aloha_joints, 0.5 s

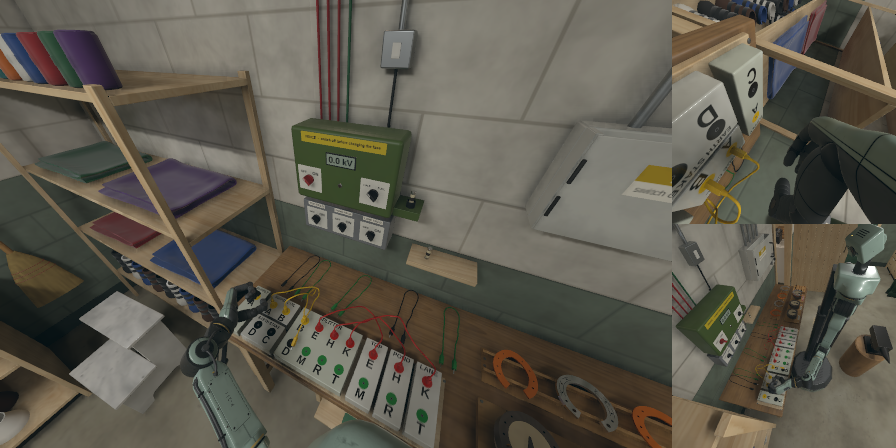R joints 18 6 105 -61 -64 -23, 514 -367 156, -34 -90 -29, 94 -34 -3, 11, tips 22 35 128, 23 77 131, 8 52 90, -13 49 80. Torso joints 646. Base. Head -62 38. Camera 72 -76 839, 37 -70 -62, -88 -47 0
[0.308, 0.106, 1.829, -1.070, -1.120, -0.403, 0.09, 0.022, 0.035, 0.128, 0.023, 0.077, 0.131, 0.008, 0.052, 0.090, -0.013, 0.049, 0.080, 0.646, 0.000, 0.000, 0.000, -1.083, 0.664]

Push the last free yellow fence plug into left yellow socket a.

[0.555, 0.026, 2.191, -0.383, -1.305, -0.797, 0.09, 0.022, 0.035, 0.128, 0.023, 0.077, 0.131, 0.008, 0.052, 0.090, -0.013, 0.049, 0.080, 0.646, 0.000, 0.000, -0.001, -1.082, 0.664]
